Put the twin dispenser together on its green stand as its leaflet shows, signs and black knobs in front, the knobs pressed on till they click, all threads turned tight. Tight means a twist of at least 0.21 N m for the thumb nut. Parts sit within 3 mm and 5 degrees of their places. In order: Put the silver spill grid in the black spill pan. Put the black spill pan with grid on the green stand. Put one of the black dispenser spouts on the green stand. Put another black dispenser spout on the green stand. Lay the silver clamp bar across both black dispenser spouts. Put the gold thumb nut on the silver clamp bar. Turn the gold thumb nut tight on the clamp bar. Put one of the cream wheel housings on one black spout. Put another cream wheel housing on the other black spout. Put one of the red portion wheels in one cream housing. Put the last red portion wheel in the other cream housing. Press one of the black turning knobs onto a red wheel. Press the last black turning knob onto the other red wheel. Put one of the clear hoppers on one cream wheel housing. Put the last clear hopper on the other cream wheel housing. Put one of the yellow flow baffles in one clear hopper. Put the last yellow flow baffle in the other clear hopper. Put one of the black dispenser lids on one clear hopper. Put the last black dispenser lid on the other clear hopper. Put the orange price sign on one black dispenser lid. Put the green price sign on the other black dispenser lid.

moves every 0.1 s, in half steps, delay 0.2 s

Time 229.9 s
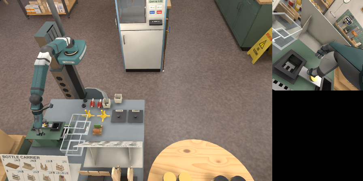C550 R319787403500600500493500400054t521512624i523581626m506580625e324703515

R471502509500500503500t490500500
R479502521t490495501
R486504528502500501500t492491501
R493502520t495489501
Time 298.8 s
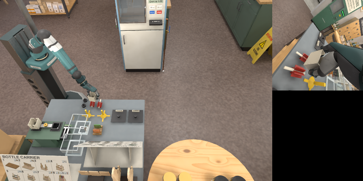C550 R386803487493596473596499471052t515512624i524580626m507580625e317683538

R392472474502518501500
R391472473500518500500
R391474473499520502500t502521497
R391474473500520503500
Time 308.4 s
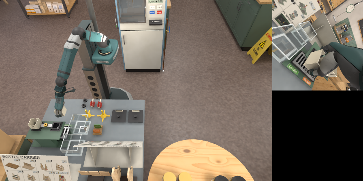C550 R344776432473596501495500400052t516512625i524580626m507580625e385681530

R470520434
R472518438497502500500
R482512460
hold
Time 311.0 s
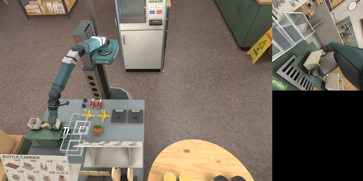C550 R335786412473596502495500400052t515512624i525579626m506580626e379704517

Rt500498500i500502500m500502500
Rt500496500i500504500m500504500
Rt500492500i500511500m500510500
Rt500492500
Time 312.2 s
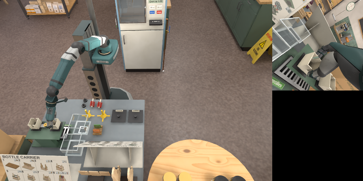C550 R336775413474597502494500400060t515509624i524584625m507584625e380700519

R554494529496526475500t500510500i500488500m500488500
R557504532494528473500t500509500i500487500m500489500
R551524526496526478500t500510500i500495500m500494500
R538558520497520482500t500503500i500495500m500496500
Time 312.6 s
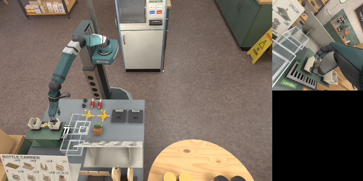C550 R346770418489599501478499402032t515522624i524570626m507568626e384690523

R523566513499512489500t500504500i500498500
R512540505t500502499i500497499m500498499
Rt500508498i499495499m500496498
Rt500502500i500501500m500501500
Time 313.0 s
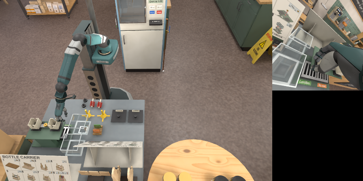C550 R353780422500600500466500406020t515528624i524564626m507563626e386687524

Ri500501501m500502501
Rm500502501 B502500500
B508500501
B518500503
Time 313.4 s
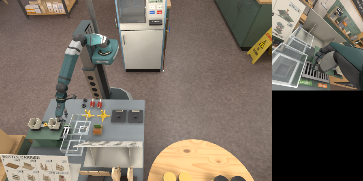C550 R353780422500600500466500406016t515531624i524563625m507563625e386687524

B528500505
B538500507
B546500508
B553501510
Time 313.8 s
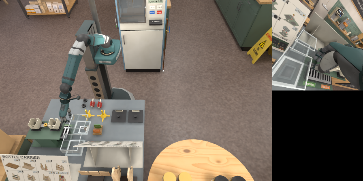C550 R363780420500600500467500406017t515531624i524563626m507563625e393687523

B559501511
B565501510
B569501509
B572501511
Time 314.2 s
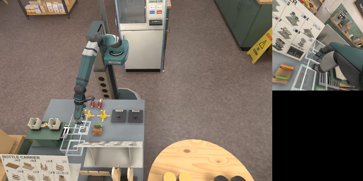C550 R386780416500600500469500405017t515531624i524563626m507563625e416687520

B573501511
B573501511
B571501511
B568501510
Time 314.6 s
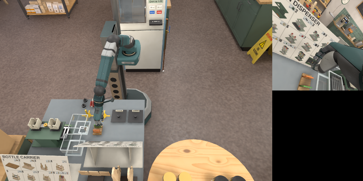C550 R425780412500600500473500404017t515531624i524563626m507563625e447687517

B564501510
B559500509
B552500507
B544500507
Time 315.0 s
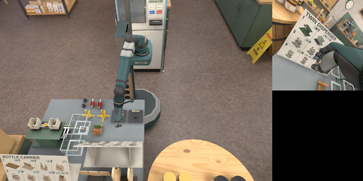C550 R458780409500600500476500403017t515531624i524563626m507563625e478687514

B535500507
B526500505
B517500503
B508500501
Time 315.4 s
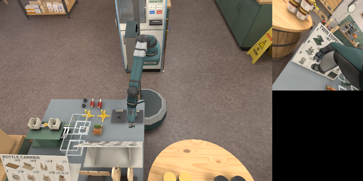C550 R479780408500600500477500403017t515531624i524563626m507563625e498687513

B504500496
B506500490
B511500481
B517500473
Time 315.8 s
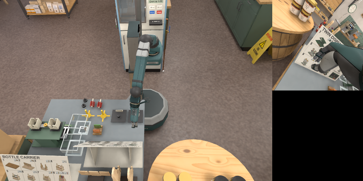C550 R482780408500600500477500403017t515531624i524563626m507563625e503687513

R500500500 B522499465
R497500500 B527499458
B531499451
B535498445
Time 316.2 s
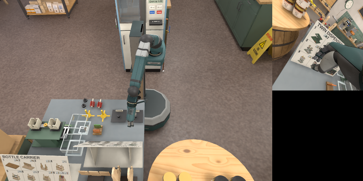C550 R474780410500600500469500405017t515531624i524563626m507563625e504687513

R500500500 B538498438
B542497434
R500500500 B545497430
B549497425
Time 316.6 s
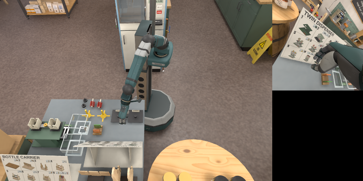C550 R461780415500600500454500411017t515531624i524563626m507563625e507688512

B551496421
R500500500 B553496416
R499500502 B554496415
B555496415
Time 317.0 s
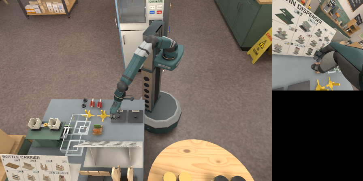C550 R445780426500600500435500424017t515531624i524563626m507563625e512688510

B556495412
B556495412
B556495414
B554495416
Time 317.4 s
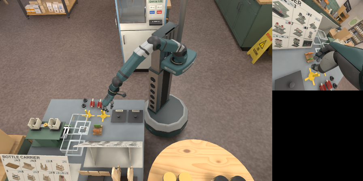C550 R431780442500600500418500442017t515531624i524563626m507563625e516687507

B553495417
B552496420
B550496424
B547496427
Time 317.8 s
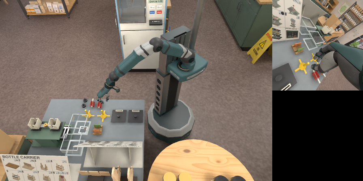C550 R420780461500600500407500464017t515531624i524563626m507563625e519687503

B544496432
R499500502 B541497438
B537497445
R500500500 B533498450
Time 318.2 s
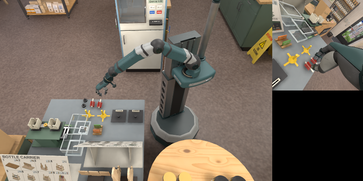C550 R416780478500600500401500484017t515531624i524563626m507563625e521687498

B528498456
R500500500 B524498463
R500500500 B519499470
B514499479
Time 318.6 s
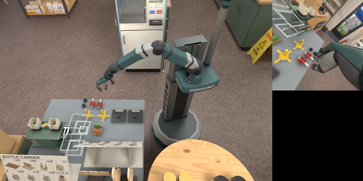C550 R415780490500600500400500499017t515531624i524563626m507563625e522687495

R500500497 B509499486
hold
hold
hold
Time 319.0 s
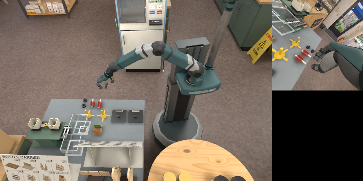C550 R415780493500600500400500504017t515531624i524563626m507563625e523687493

hold
hold
hold
hold
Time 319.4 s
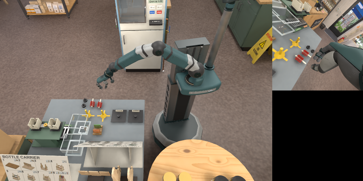C550 R415780493500600500400500504017t515531624i524563626m507563625e523687493

hold
hold
R485536502 B500500500
R469572505
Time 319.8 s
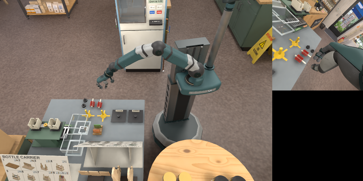C550 R415780494500600500400500504017t515531624i524563626m507563625e523687493

R461594505
R461592505
R463590505
R463590505
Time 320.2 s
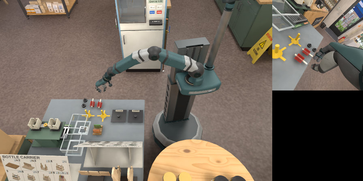C550 R409794495501600500400501504017t515531624i524563626m507563625e517698493

R461592505
R463586505
R478556504
hold
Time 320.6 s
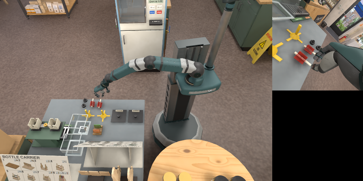C550 R401813496501600500400501504017t515531624i524563626m507563625e509718494

hold
hold
hold
hold
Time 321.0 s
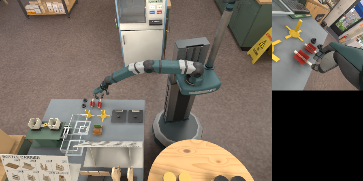C550 R399817496500600500400500504017t515531624i524563626m507563625e508727494

R500500500
hold
R500500500500500500500
hold
R500504500
R498524499
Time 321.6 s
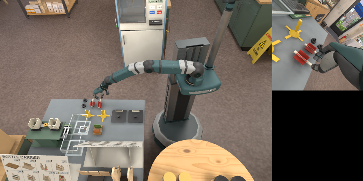C550 R399818496500600500400500504017t515531624i524563626m507563625e508727494

R497544500
R497544500
R500532500
R500514500499502502500
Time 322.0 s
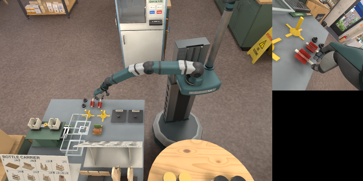C550 R399822496500600500400500504017t515531624i524563626m507563625e508732494

R500506500
hold
Rt500505500i500493500m500495500
hold
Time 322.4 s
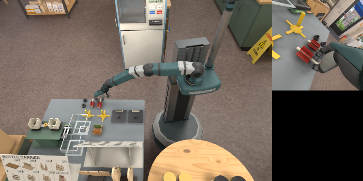C550 R399826496500600500400500505017t515531624i524563626m507563625e508736494

Rt500505500i500493499m500495500
Rt500504500i500493499m500494500
Rt500499500i500498499
Rt500504499i499497499m500498499
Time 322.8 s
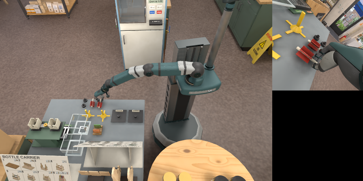C550 R399826496500600500400500505008t515535624i524557626m507559625e508736494

Rt501513496i498495498m499497497
Rt502520493i498492497m499494496
Rt502521492i498490496m499492496
Rm499491496
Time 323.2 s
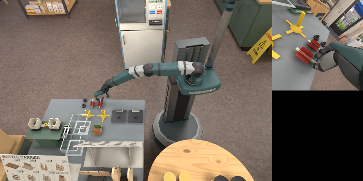C550 R399826496500600500400500505006t515535625i524555626m507556625e508736494

hold
hold
R501472498
R503444497498502499500
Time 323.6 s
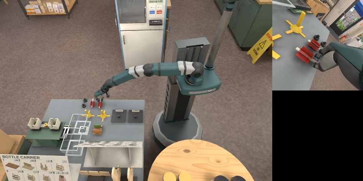C550 R399826496500600500400500505004t515537624i524555626m506556625e508736494

R508428488492510493500
R516434479484518488500
R518440473481524486500
R521448473481526486500
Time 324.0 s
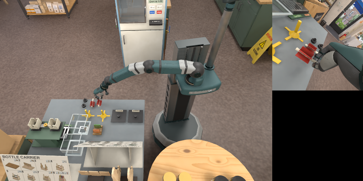C550 R400816494502600496401503510004t515537624i524555626m506556625e508728494

R521452473481528486500
R521452473482528484500
R521450473483528483500
R521450473483530483500
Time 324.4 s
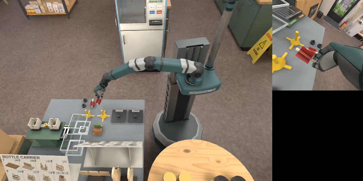C550 R404805488510598481405515527004t515537624i524555626m506556625e509718492

R522452472485530484500
R521452470486530485500
R522452472488530484500
R522450472488530484500
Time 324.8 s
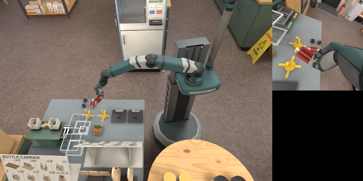C550 R409795482515593467415529544004t515537624i524555626m506556625e511711490

R522450472488530484500
R524450470490530484500
R524450470490530484500
R524450470492532482500
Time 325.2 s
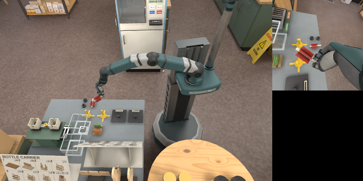C550 R414785476517588455430543558004t515537624i524555626m506556625e513705488

R524450470493532483500i497489496
R523450467495530482500
R523448467496530483500
R525448469497532482500
